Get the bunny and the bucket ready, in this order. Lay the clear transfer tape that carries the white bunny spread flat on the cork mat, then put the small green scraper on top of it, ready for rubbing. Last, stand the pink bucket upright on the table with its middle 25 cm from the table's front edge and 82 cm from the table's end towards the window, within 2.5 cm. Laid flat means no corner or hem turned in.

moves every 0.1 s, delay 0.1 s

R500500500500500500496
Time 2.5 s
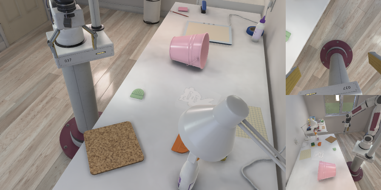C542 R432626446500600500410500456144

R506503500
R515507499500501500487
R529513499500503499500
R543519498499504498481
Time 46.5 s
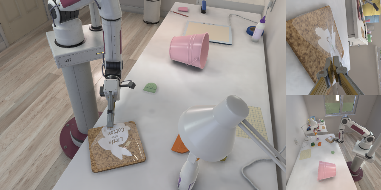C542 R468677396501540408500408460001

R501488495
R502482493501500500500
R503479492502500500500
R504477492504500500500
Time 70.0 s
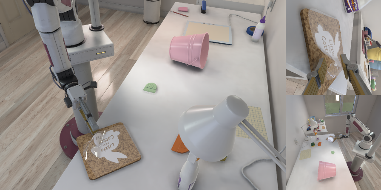C542 R452677391554540426523408467034

hold
hold
R500500495
R501501491
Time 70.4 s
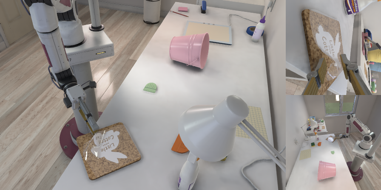C542 R452677391555540427524408468034

R502501489500499500500
R503501489
R504500489
R504500489
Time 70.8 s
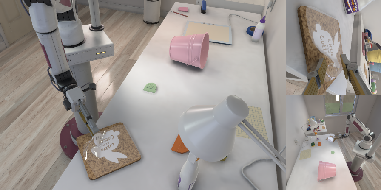C542 R453678388555540427524408468034

R503499490
R500498489
R498496490
R496495490
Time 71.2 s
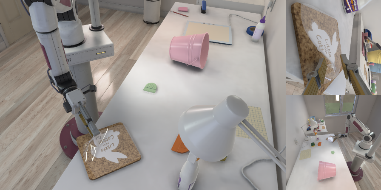C542 R453677384556540427524408468034

R495494491
R495495492
R496496494
R498498497
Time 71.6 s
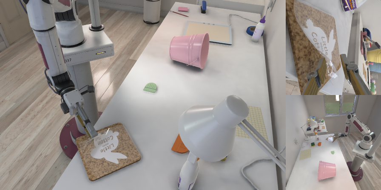C542 R452676382556540427524408468034

hold
hold
R499500500
R496502500
R493505501500499500500
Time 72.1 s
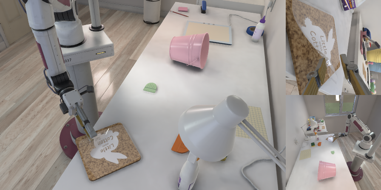C542 R452675381556540427524408468034

R489507503
R486506505
R484504509
R482502511
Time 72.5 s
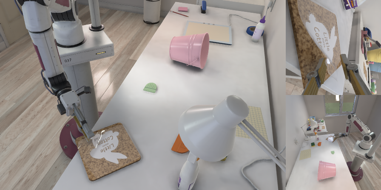C542 R448677382556540428524408468034

R481500513
R480498514
R481496515
R483495515
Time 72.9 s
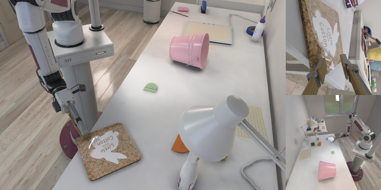C542 R442677386556540428524408468034

R488496511
hold
hold
hold
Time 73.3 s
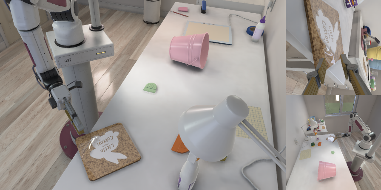C542 R439676389556540428524408468034

hold
R501490503
R503479506
R506463510
R512455515501499502514
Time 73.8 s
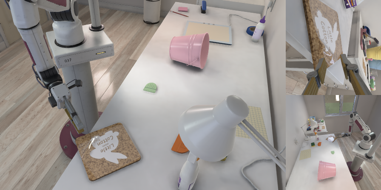C542 R439673390556540428524408468034

R526464527506497508500
R542480539511494516529
R555497551515492522500
R560506558518490525540
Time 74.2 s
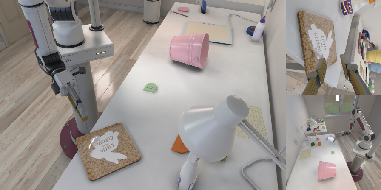C542 R445662397555547431531412465035

R561511562519489526528
R561512564519487526520
R561511564519486525500
R559509562518487523500
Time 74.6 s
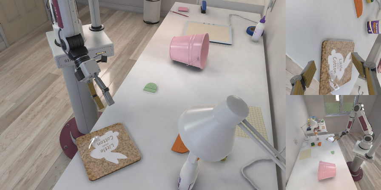C542 R464665415545572448557431455093

R547506551515489518500
R534504537510492513500
R523503525507495509500
R518502519505496507500
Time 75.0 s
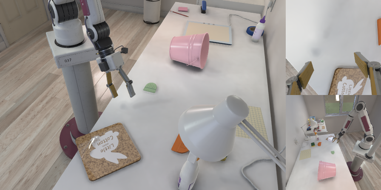C542 R479667431533588465576453454095

R517502518505496506500
R517502517505496505500
R516502517504497506500
R519502520504496507500
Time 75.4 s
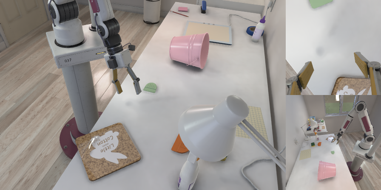C542 R485667437528592471581461455095

R531502532505495512500
R544503546507493518500
R553504556507493522500
R553507560507493522500
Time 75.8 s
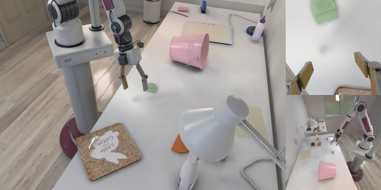C542 R493668446518596477586473458095

R545512554505495519500
R534518544503497515500
R521523528
R511524515
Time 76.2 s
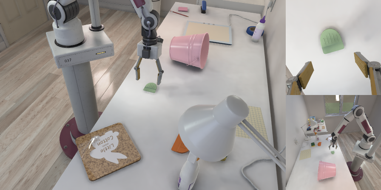C542 R508671463498599483592495462095

R504519505
hold
hold
R500501500
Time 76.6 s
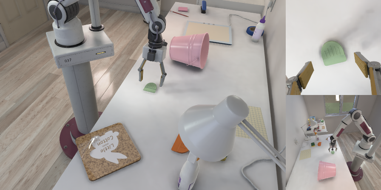C542 R510677466494598484593499462096

hold
hold
R500503501500497501493
R500508501501495501487
R500514501501494501500
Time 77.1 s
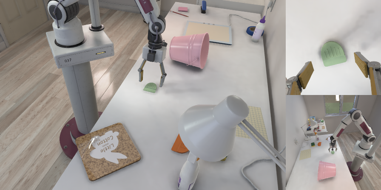C542 R510678466494598484593499463095

R500518501
R500515500
hold
hold
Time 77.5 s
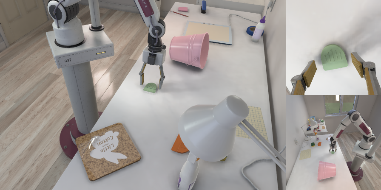C542 R510682467494599484595500467082

R500501500500500500471
hold
hold
hold
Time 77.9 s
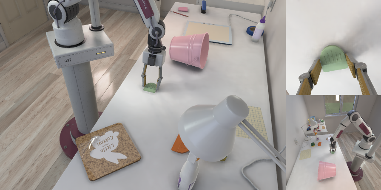C542 R510683466494599484595500468058

hold
R500500500500500500494
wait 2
R500491500
R499480498
R496468490
R491463479
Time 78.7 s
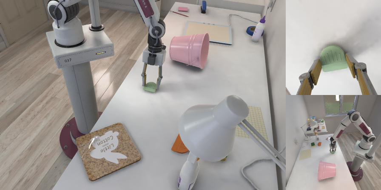C542 R510681466494599484595500468058

R484470462
R478481448
R473491438
R471497434
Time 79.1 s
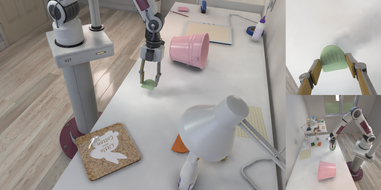C542 R507672457495599484595500468058

R470499432
R470500432
R470499432
R470500432
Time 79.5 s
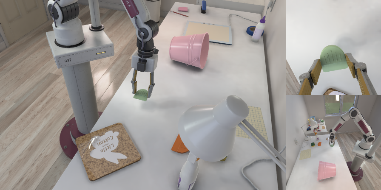C542 R498671436495599485595500468058

R470500432
R471500432
R471500432
R470499432
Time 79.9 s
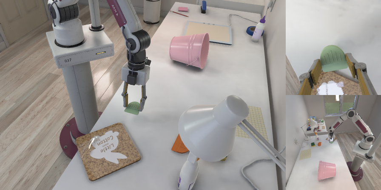C542 R489671415494599485595500468058

R470500432
R470499432
R470500432
R471501434
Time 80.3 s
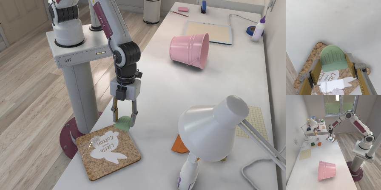C542 R481671394494599485595501468058

R474506442
R479513452
R486521469
R493526483
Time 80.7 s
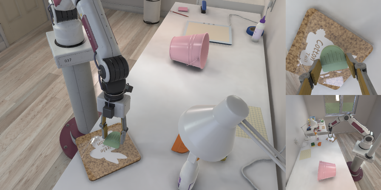C542 R473672375494599485595500468058

R497525493
R499520498
R500513499
R500506500499500500527
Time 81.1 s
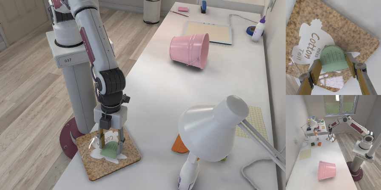C542 R471680371494599484595500468058

hold
hold
R500500500500500500500
hold
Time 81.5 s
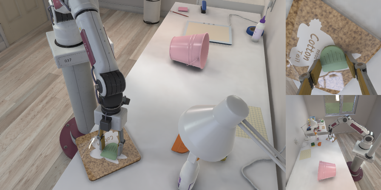C542 R471681371494598484595500468062

hold
hold
hold
R500491500
R501480501
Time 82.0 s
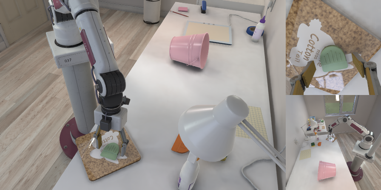C542 R471681371494598484595500468086

R504467504499500500500
R511461510496501501494
R525468523491502500500
R539479535486503499488
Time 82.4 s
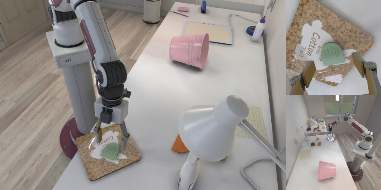C542 R472672372494598481594500467086

R544488537484504497500
R544491533483503494500
R540492526483503492500
R539492524484502490495
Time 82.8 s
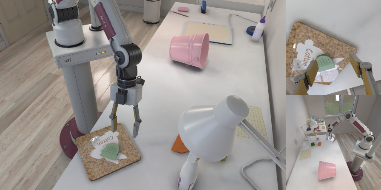C542 R485667383496594465593491464074

R541494524488502487500
R543495525491501485500
R544497526494501483496
R549499532498501480500
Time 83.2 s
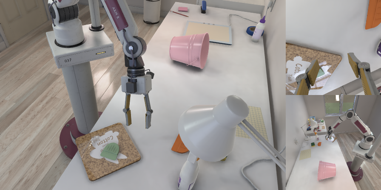C542 R497665390507588453590474465065

R556502542503501477496
R560504549508501474500
R562505552511501473500
R555504546512501475495
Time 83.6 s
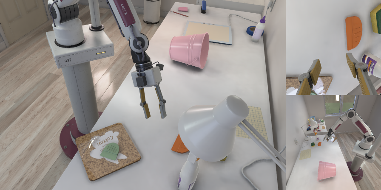C542 R514666403527585455581454463061

R542502534510501481500
R527501522507501487500
R518500514506501491500
R514500510505501493500
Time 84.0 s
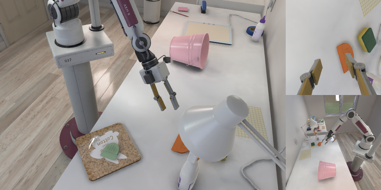C542 R527666413543582462570443457055

R513500508505501494500
R513500508504500495500
R513499507504500495500
R513499507504500495500
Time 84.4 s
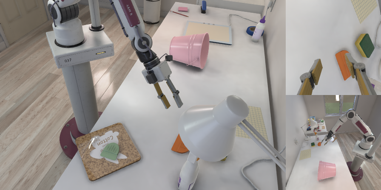C542 R531666416548580466566441454055

R513498507504501494500
R513499508504501494500
R512499508504501494500
R517498510506501493495
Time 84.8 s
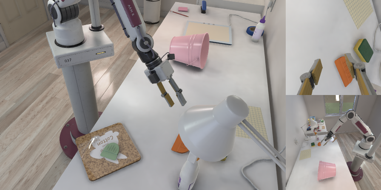C542 R535666418553579469562439450055

R529496517511502488500
R541494524516504483500
R546494530521504482500
R545495534524503483500
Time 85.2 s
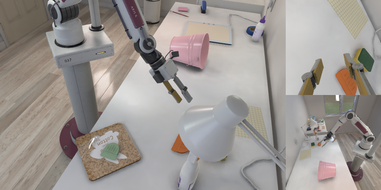C542 R544665424562575476552438441050

R541497536525502486500
R536499538527501490500
R531502541528501494500
R528503542530500496500
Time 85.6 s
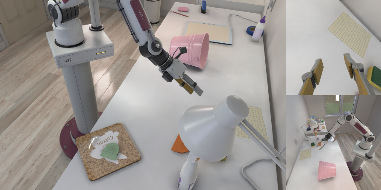C542 R557664435572570494542450425050

R528502544532501498500
R530500545534501499500
R533496549537502501500
R535493551539502503500
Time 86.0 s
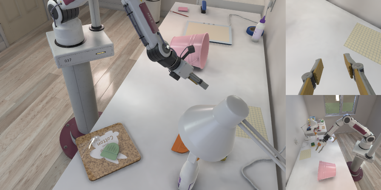C542 R566664449573566516541477412050

R537489556540502506500
R536486560541501510500
R535482565541501513500
R533479571540500516500
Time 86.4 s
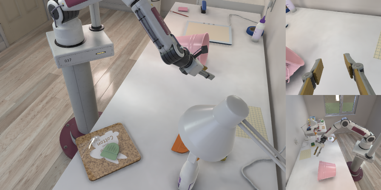C542 R577661466569559542539518410050

R529476575538498518500
R525474578535497519500
R521472579532495520500
R516471580529494520500
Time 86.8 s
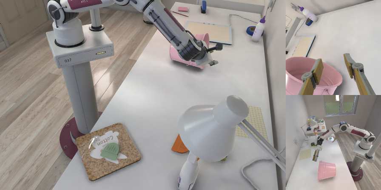C542 R586653489557551565532558425050

R512471578526493520500
R507472572522493518500
R504475562517493516500
R502480549513494512500
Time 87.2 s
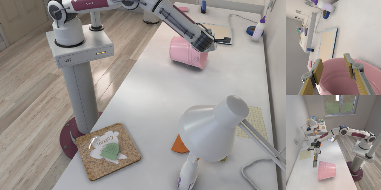C542 R589644513542542580522581446050

R500486534509496508500
R500492520505498505500
hold
hold
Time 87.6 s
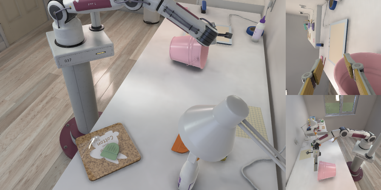C542 R590640524535538586516588454050

hold
hold
R497503502500497501497
R493505504499494502493
R490508507499492504500
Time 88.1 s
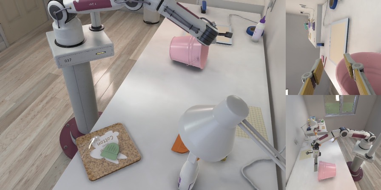C542 R589640524534538586515588455050

R489508508499491504489
R490508509499491505500
R491507509499492504496
R492507509499493504500
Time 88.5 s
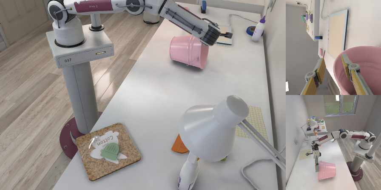C542 R586642526525540588516588455040

R492506508499494503500
R495505506499495502500
hold
hold
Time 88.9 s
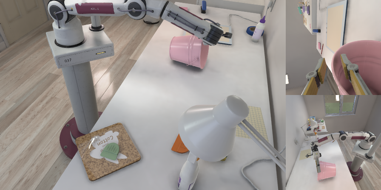C542 R584644529517542589516588455036

R499500500500500500465
hold
hold
hold
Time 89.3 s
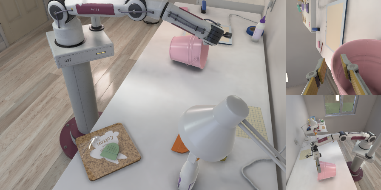C542 R584644529516543589516588455033

hold
hold
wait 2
R500490500
R499479500499499499500
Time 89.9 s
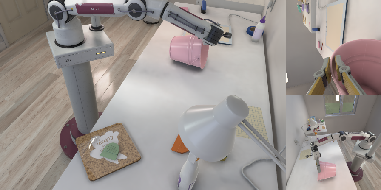C542 R584644529516543589516588455011

R494464500498498495500
R488456499496497491500
R482455499494496486500
R477460498492495483500
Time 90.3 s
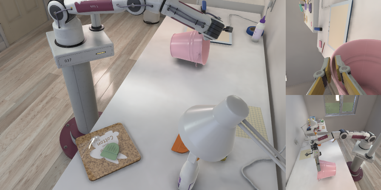C542 R583636529517543589521586454011

R474469498491494480500
R472476498490493479500
R472482498490493479500
R471486498490493479500
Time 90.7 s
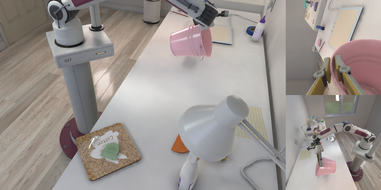C542 R576625528522546586541576449011

R471490497490494479500
R470492497490494479500
R470495497489494479500
R470497497489494479500
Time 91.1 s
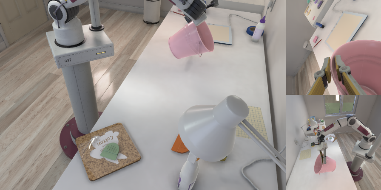C542 R567622528528548583560558445011

R470500497489494478500
R471502497489494478500
R471505496488494478500
R471508496488495478500
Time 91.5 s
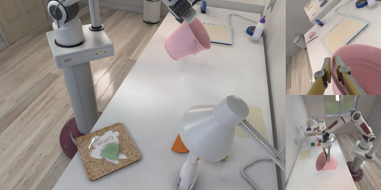C542 R558622527535550579575536444010

R471511496489495478500
R471513496489495479500
R472515495489495479500
R472517495488495478500
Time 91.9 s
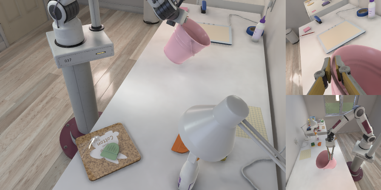C542 R549625525544548576583510445010

R473520495488495478500
R474522494488495478500
R475524494489496479500
R478524494490496481500
